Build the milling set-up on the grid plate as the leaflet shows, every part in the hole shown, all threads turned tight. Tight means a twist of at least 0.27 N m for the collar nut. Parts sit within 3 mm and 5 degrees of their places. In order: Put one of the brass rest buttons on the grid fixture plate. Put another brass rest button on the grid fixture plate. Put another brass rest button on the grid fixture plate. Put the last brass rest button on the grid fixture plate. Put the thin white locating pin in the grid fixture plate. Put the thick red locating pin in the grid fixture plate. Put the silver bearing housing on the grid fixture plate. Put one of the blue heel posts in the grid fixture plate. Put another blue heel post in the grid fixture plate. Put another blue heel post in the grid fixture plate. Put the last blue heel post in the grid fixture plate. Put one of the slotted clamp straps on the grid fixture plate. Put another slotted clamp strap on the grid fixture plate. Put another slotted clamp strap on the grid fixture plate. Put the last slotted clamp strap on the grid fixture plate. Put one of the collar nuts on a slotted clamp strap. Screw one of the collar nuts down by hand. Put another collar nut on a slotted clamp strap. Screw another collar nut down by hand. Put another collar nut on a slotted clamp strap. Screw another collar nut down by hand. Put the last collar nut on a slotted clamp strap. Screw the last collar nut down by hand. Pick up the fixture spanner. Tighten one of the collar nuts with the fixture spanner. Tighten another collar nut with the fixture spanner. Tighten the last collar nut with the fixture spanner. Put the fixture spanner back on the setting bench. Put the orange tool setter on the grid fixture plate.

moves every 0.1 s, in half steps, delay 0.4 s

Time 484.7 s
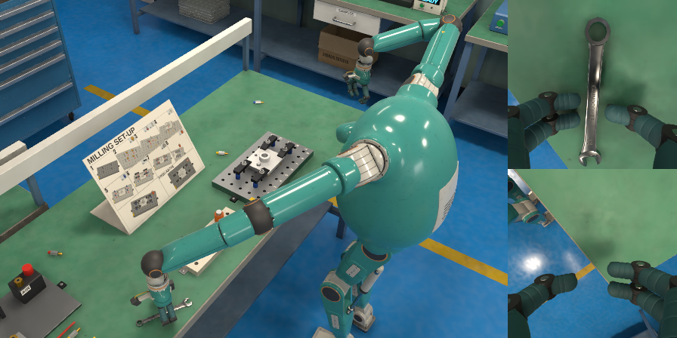C541 R606794686500600500465500594030t500476630i512523631m488523630e677713682 L431832458500600500453500588023t500521630i512480631m488480631e499749479

hold
hold
L500504500i500499500m500499500
hold
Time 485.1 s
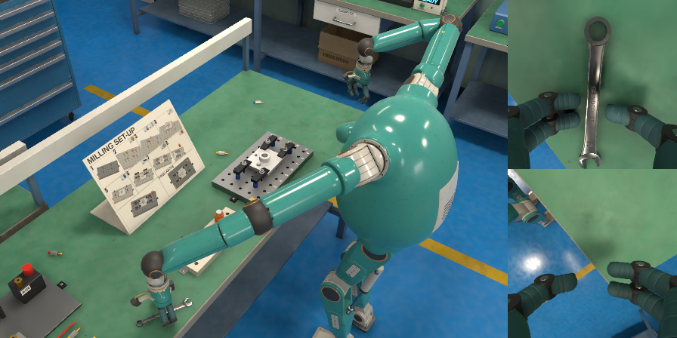C541 R606794686500600500465500594030t500476630i512523631m488523630e677713682 L431833458500600500453500588023t500521630i512481631m488481631e499750479

L500502500
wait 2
L500502500t500495500i500504500m500504500
hold
L500504500i500504500m500504500
Lt500497500i500504500m500504500
Li500504501m500504501
Lt500497501i500504501m500504501
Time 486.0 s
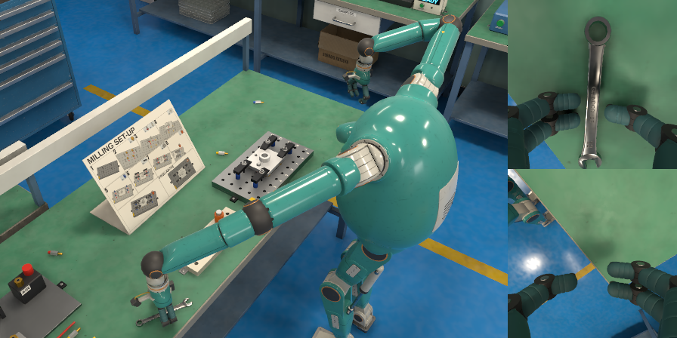C541 R606794686500600500465500594030t500476630i512523631m488523630e677713682 L431833458500600500453500588022t500520629i512481630m488481630e499750479

Li500504501m500504501
Lt500501500i500505500m500500501
Lt500500499i500501499m500501499
L499504502t500498498i500501499m500502499
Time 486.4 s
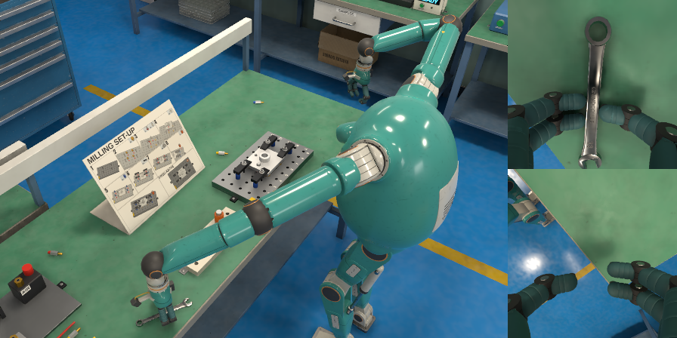C541 R606794686500600500465500594030t500476630i512523631m488523630e677713682 L431833458500600500453500588012t500515629i512486630m488486630e499750479

Lt500497498m500502499
Lt500496498i500502499
Lt500497499
hold
Lm500503499
